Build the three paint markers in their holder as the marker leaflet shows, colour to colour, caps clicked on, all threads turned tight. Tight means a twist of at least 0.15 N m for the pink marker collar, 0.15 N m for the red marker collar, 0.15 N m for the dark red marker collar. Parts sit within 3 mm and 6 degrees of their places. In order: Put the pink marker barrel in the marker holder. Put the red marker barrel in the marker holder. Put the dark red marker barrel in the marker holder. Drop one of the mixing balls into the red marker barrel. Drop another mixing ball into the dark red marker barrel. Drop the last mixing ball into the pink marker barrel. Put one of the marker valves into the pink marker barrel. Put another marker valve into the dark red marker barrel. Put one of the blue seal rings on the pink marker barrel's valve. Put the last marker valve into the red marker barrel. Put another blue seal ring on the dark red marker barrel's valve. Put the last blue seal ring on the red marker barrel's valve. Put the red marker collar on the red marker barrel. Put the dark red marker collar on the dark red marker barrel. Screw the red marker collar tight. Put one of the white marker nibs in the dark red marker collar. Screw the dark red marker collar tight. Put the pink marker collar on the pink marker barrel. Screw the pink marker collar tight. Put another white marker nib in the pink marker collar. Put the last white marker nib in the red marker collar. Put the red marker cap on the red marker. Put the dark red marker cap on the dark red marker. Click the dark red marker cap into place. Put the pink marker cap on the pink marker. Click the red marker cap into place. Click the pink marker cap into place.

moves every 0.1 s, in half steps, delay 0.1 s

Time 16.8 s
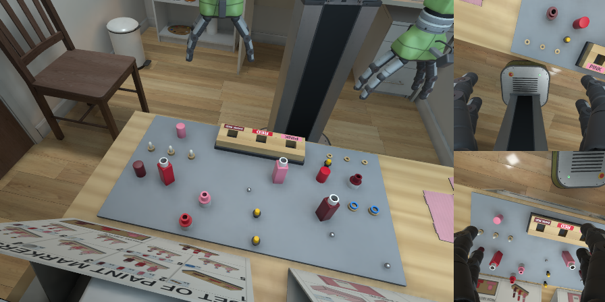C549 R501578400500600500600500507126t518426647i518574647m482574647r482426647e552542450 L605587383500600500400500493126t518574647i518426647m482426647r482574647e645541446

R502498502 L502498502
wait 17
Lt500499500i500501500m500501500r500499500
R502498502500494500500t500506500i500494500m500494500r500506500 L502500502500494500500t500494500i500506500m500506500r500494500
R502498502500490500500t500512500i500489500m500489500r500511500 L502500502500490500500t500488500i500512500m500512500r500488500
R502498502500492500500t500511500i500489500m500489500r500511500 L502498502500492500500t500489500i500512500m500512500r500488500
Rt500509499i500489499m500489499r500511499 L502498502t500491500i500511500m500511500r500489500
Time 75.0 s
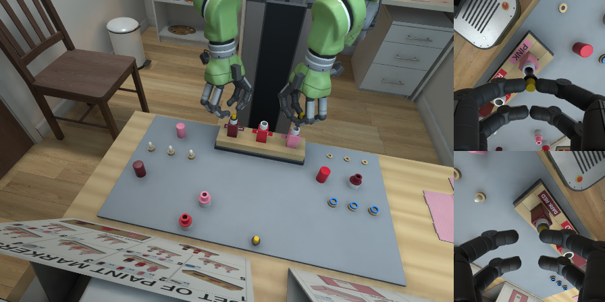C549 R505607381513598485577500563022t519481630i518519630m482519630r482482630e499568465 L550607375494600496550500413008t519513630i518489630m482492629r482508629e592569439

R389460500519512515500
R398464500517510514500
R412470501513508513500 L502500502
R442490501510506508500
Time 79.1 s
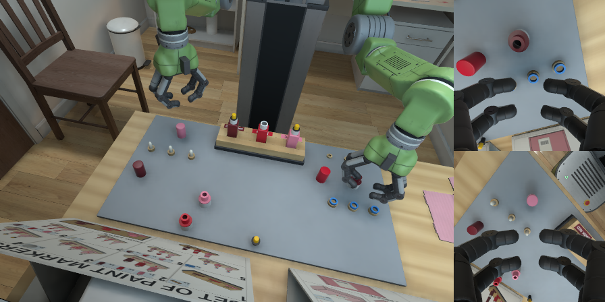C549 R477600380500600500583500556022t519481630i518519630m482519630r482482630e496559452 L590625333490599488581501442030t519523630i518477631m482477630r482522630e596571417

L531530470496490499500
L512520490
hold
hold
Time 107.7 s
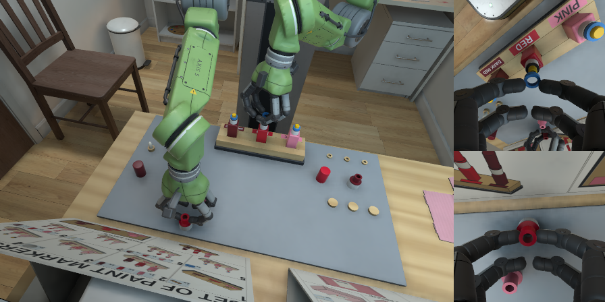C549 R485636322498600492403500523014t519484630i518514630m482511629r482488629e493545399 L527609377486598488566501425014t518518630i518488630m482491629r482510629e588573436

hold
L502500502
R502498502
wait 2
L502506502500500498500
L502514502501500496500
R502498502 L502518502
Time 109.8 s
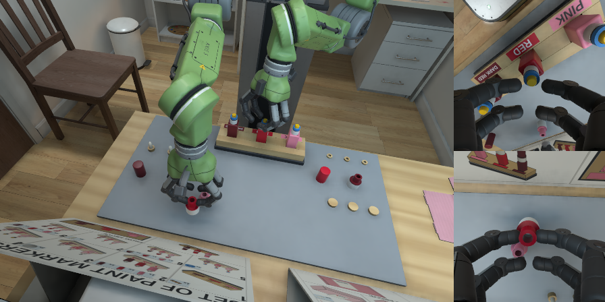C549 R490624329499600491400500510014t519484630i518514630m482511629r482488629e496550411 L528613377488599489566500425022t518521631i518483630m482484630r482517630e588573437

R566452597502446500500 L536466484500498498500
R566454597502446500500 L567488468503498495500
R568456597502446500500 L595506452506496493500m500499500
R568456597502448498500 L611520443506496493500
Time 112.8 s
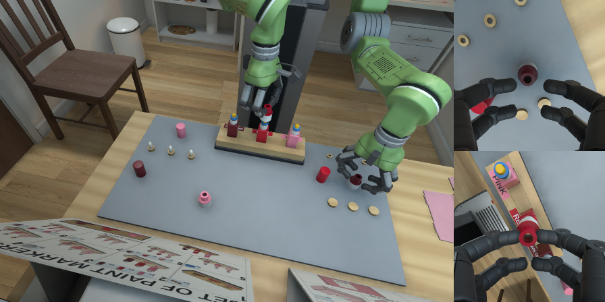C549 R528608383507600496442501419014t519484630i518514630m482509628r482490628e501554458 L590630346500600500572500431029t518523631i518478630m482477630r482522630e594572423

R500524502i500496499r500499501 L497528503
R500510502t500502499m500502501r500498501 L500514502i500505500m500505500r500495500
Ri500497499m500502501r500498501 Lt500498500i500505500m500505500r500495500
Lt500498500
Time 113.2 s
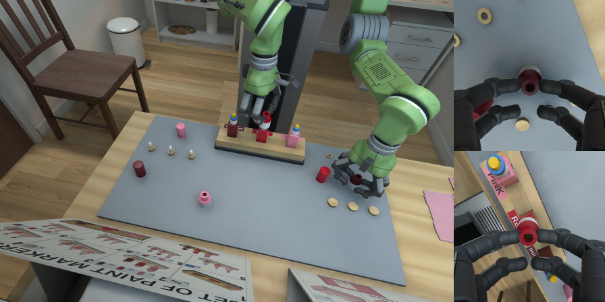C549 R528612383507600496442501419014t519484630i518514631m482510629r482490629e501557459 L589635346500600500572500431018t518517631i518483630m482483630r482517631e594573423

Rr500498501 Lt500497500r500498500
Rt500501499m500501500 Lt500500499i500502499m500502499r500498499
Lt500498498i500505497m500504497r500495497
L500500502t500497497i500508495m500507496r500493496
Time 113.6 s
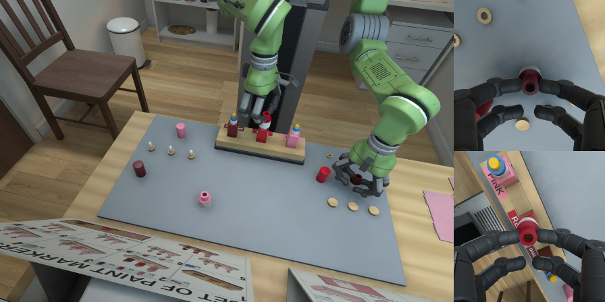C549 R528612383508600496442501419014t519484630i518514632m482511630r482488630e501557459 L589635346500600500572500431015t518516631i518485631m482486630r482514630e594573423

R500502502i500498499 Li500507496
R500506502500508500500t500502500m500501501 Lt500495498i500508497m500505498r500495498
R505504507500548500500 Lt501494498
R511502513500594500500 Lm500502500r500498500
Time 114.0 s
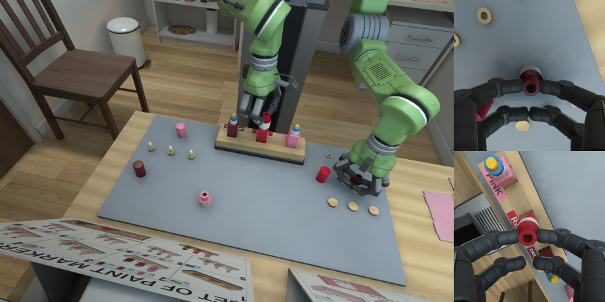C549 R528613383507600496438501422014t519484631i518514631m482511630r482488630e501557459 L589636346500600500572500431013t518516630i518487630m482492626r482507627e594573423

R515502514500620502500 Lt500496498i500507497m500500501r500500501
R518502510500626500500 Lt500497499i500505498m500499502r500501502
R520502504500626500500 Lt500498499i500504499m500498502r500502502
R518502500502626500500 Lm500497502r500503502
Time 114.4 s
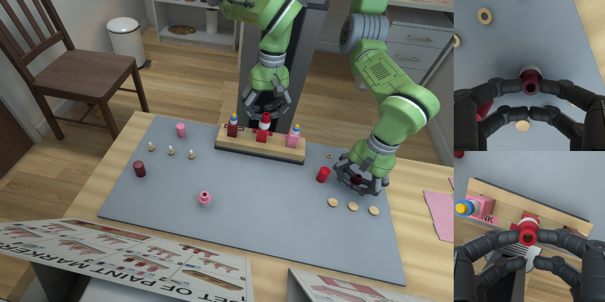C549 R531613385501600491400501493014t519484631i518514631m482512630r482487630e500560460 L589635346500600500572500431013t518516630i518486630m482492628r482507628e594573423

R517500496502626500500 Lt500499499i500503499
R516502493500628500500 Lm500498501r500502501
R515502489500626500500 Lr500502500
R511502486500626500500 Li500502499m500498500
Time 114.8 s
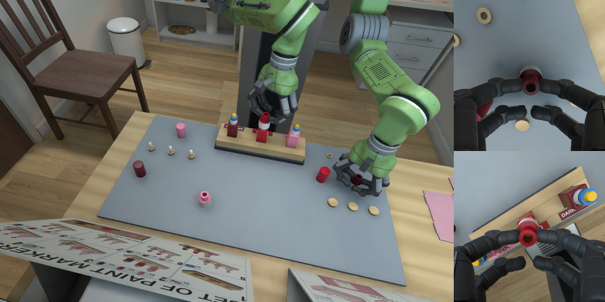C549 R535613383494600494432501574014t519484631i518514631m482512630r482487630e503563456 L589635346500600500572500431014t519516630i518486631m482490629r482510630e594573423

R506500483500626500500 Lt500499500r500501500
R502500482500626500500e517496463 Lm500499500
R498500483500626500500e512498464 Le500494500
R493500484500626500500
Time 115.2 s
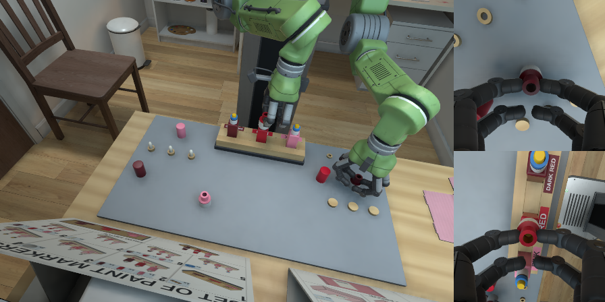C549 R536613380491600501515500599014t519484631i518514631m482512630r482487630e507564448 L589635346500600500572500431015t519517631i518486631m482488629r482511630e594573423

R489502485500626500500
R487500487500626500500 Lr500501501
R482500490500626500500
R481500494500626500500 Lm500499501
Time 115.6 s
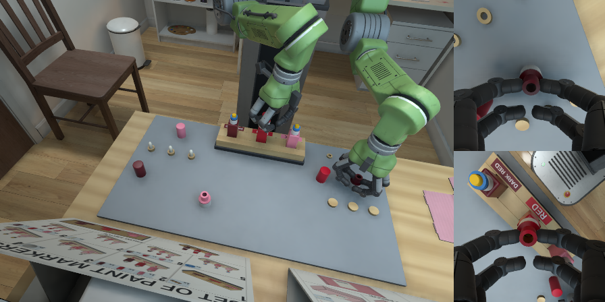C549 R534613377495600508586500551014t519484631i518515631m482512630r482487630e508565442 L589635346500600500572500431015t519517631i518486630m482488630r482511630e594572423

R480500500500626500500
R479500503500626500500
R480500508500626502500
R481502510500626502500
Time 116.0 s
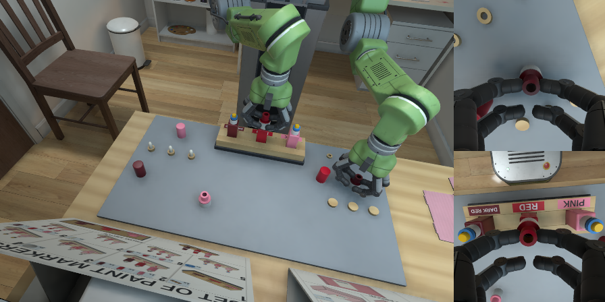C549 R530613376503600509593500465014t519484631i518515631m482512630r482487630e506569442 L589635346500600500572500431015t519517631i518486630m482487630r482512630e594572423

R484500515500626502500
R488500518500626500500t500501500
R491500521500626500500t500501500i500499500
R496500518500610500500t500499500i500501500
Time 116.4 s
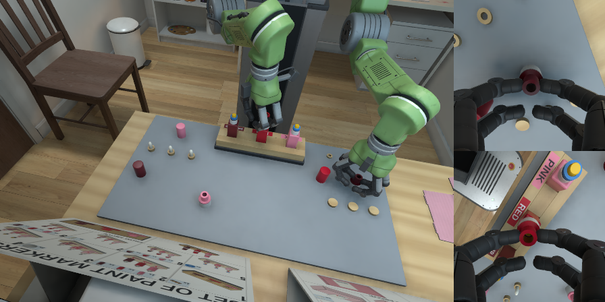C549 R528613379508600504531501405015t519484631i518515631m482512630r482487630e504574447 L589635346500600500572500431015t519517631i518486630m482487630r482512630e594572423

R499498506500528500500m500502500r500498500
R502494490500436500500t500498500i500502500m500503500r500497500
R506494483500384500500t500497500i500503500m500504500r500496500
R510498484500374500500t500494500i500506500m500508500r500493500
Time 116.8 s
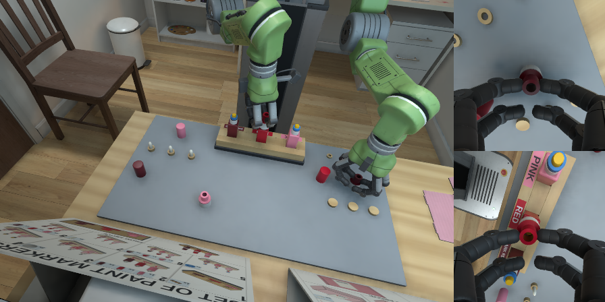C549 R528613379508600503529501404018t519482631i518516632m482514630r482486630e503575448 L589635346500600500572500431015t519517631i518486630m482487630r482512630e594572423

R514504493498374502500t500496499i500505499
R516510500496374501500r500495500
R517512506496374501500
R515514507494374499500t500501500m500501500
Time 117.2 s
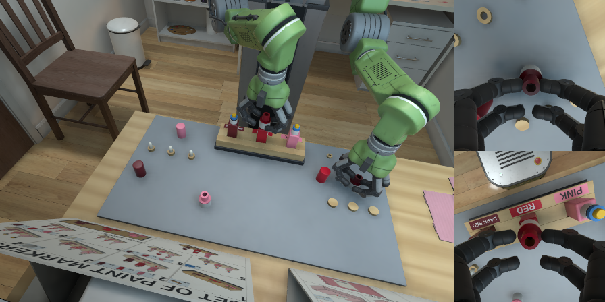C549 R531614377502600507593501463027t519478630i518521631m482521631r482479630e505571444 L589635346500600500572500431015t519517631i518486630m482487630r482512630e594572423

R512514511494376499500e500488516 Le500502498
R507516514494374499500
R503512513495374497500
R497510512497374495500
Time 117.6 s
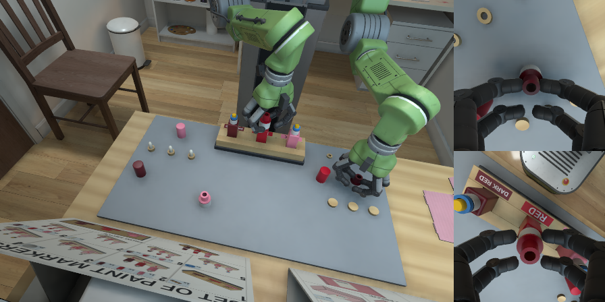C549 R533618379498600503587500549027t519479630i518522631m482521631r482479630e506569447 L589635346500600500572500431015t519517631i518486630m482487630r482512630e594572423

R496508509497374495500
R494508507497376495500
R495504505498376498500
R497498503500376498500
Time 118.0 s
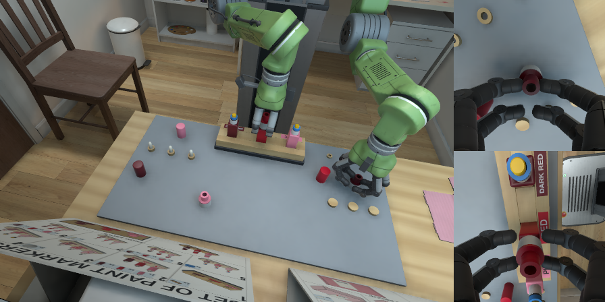C549 R532619380500600501517499599027t519479630i518522631m482521631r482479630e504568451 L589635346500600500572500431015t519517631i518486630m482487630r482512630e594572423

R498498502500374498500
R500500500498374498500
R500498502498374500500
R500494502498374500500
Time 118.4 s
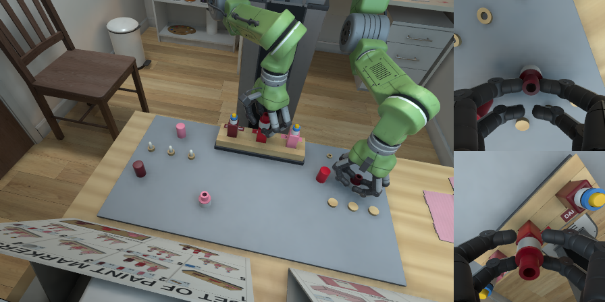C549 R532619380500600501434500575027t519479630i518522631m482521631r482479630e504566451 L589635346500600500572500431015t519517631i518486630m482487630r482512630e594572423

R500492502500374500500
R500494502500374500500
R500496502500376500500
R500498502500374500500t500503500i500497500m500497500r500502500
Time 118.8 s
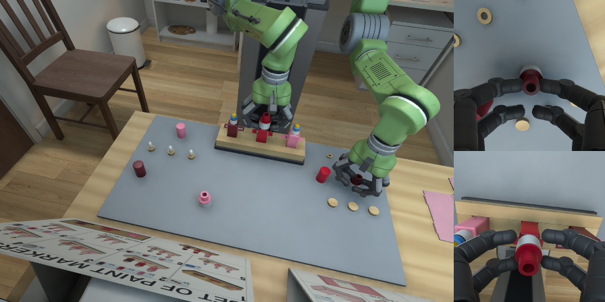C549 R532618381500600501400500495027t519479630i518522631m482521631r482479630e504563452 L589635346500600500572500431015t519517631i518486630m482487630r482512630e594572423

R500498502500374500500t500508500i500492500m500492500r500508500
R500498502500382498500t500501500i500499500m500499500r500501500
R500498502500424498500t500502499i500496498m500496498r500504498
R498500502500470500500t500501500i500496500m500496500r500503500
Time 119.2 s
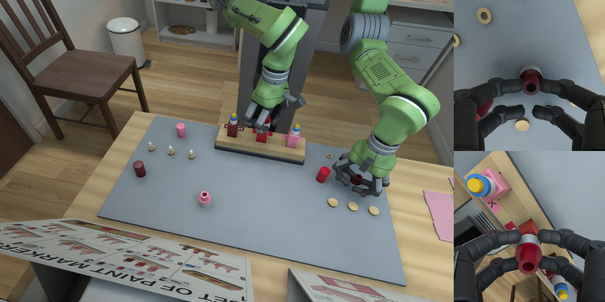C549 R532618380500600501437501422019t519483630i518518631m482517631r482482630e504560452 L589635346500600500572500431015t519517631i518486630m482487630r482512630e594572423

hold
Rt500503501i500496501m500496501r500504501
Rt500504500i500496500m500497500r500504500
Rt500504500r500503500
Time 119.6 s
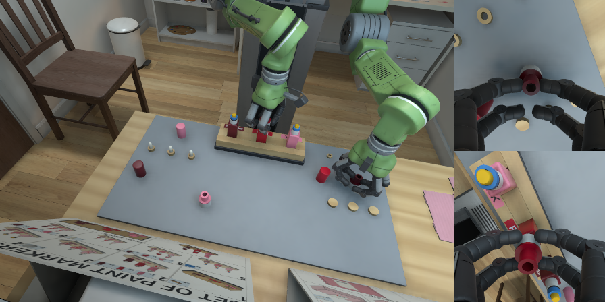C549 R532618380500600501441500419012t519485631i518513631m482513631r482486630e504559452 L589635346500600500572500431015t519517631i518486630m482487630r482512630e594572423

Rt500501499i500497499m500497499r500502499
Rt500502498i500494497m500494497r500505497
Rt500503497i500493496m500493496r500506496
R500498502500536500500t500504498i500493497m500493497r500507497
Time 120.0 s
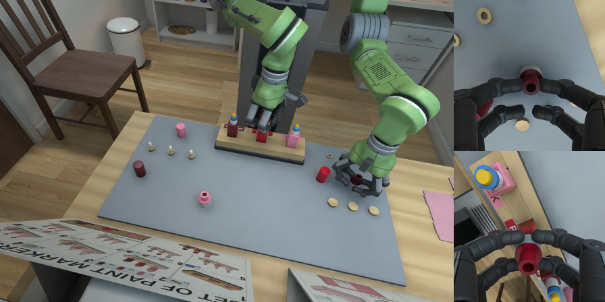C549 R532618380500600501441500419006t519488630i518510630m482509629r482488630e504559452 L589635346500600500572500431015t519517631i518486630m482487630r482512630e594572423

R500498502500584500500
R500498502500616500500i500493497m500493497r500508497
R500500502500624500500
R500500502500626500500i500495497m500495497r500506497
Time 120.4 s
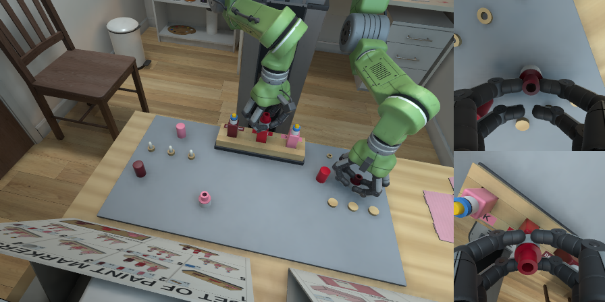C549 R532618380500600501406500466005t519489630i518509630m482509630r482489630e504561452 L589635346500600500572500431015t519517631i518486630m482487630r482512630e594572423

R500500502500626502500t500502499i500496497m500496498r500505498
R500498502500626502500t500501500i500497498m500497499r500504499
R500498502500626502500i500498498m500498499r500503499
R500500500500626500500t500500499r500502499
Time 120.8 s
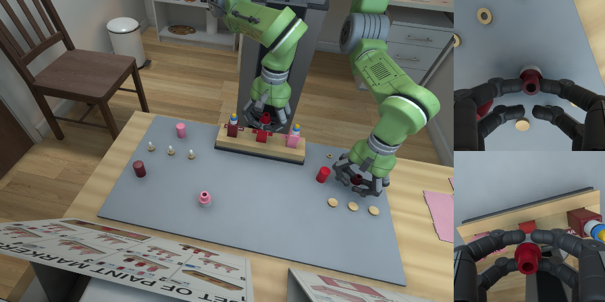C549 R532618381500600501414500552005t519489630i518509630m482509630r482489630e504564451 L589635346500600500572500431015t519517631i518486630m482487630r482512630e594572423

R500500500500626500500i500499499m500499500
R500500502500626502500t499500500r500501500
R500500502500626502500t500501500i500498499m500498499r500502499
R500500502500626502500t500502499i500497498m500497498r500503498
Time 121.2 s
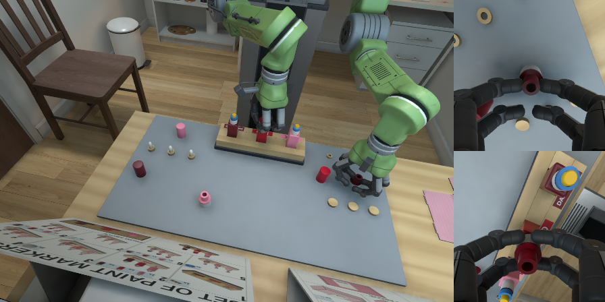C549 R532618380500600501487499599006t518488630i518510630m482509630r482489630e504567451 L589635346500600500572500431015t519517631i518486630m482487630r482512630e594572423

R500500502500626500500r500503499
R500500502500626500500t500501499m500497499
R498500502500626500500
R498500502500626500500
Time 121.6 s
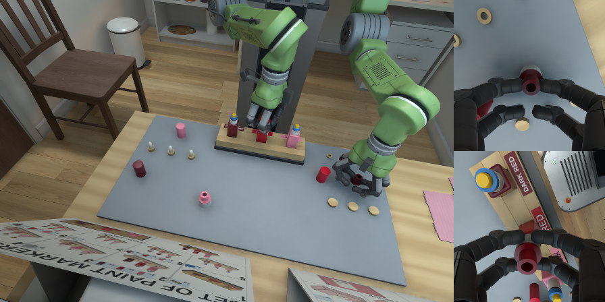C549 R532618380500600500568500573005t519488630i518510630m482509630r482489630e504570451 L589635346500600500572500431015t519517631i518486630m482487630r482512630e594572423

R500500502500626500500
R500500502502626500500
R499500504502626500500i500498499
R500500502500626500500
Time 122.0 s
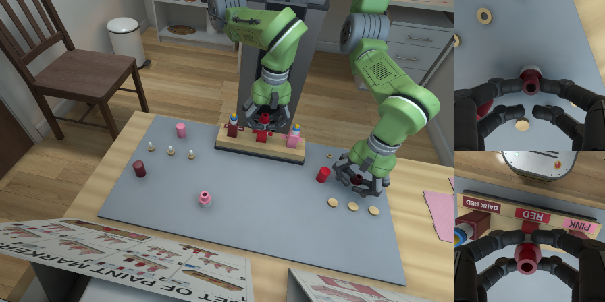C549 R532618380500600501600500493005t519488630i518510630m482509630r482489630e504572450 L589635346500600500572500431015t519517631i518486630m482487630r482512630e594572423

R500500502500626502500m500498499
R500500502500626500500
R500500502500626500500r500502499
R498498502500626500500i500499500m500499500r500501500
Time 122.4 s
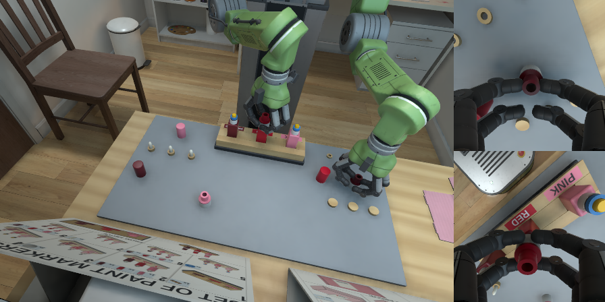C549 R532619380500600500557500418005t519488630i518510630m482509630r482489630e505574450 L589635346500600500572500431015t519517631i518486630m482487630r482512630e594572423

R500498502500624500500t500499500i500501500m500501500r500499500
R500500502500556500500
R500500502500460500500t500498500i500502500m500502500r500498500
R499500504500394500500t500497500i500503500m500503500r500497500
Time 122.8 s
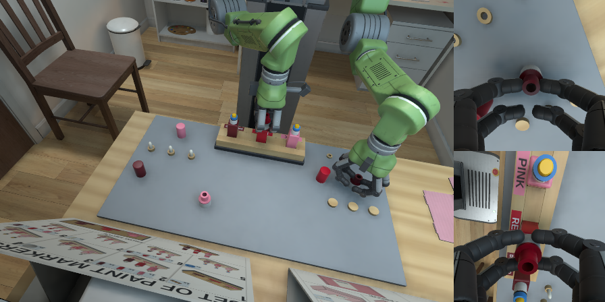C549 R532619380500600500504500400007t519487630i518511630m482510630r482488630e505575450 L589635346500600500572500431015t519517631i518486630m482487630r482512630e594572423

R500498502500376500500t500495500i500505500m500505500r500495500
R500498502500372500500t500493500i500508500m500509500r500494500
R500498502500374498500t500496500m500507500
R500500502500374498500i500504500
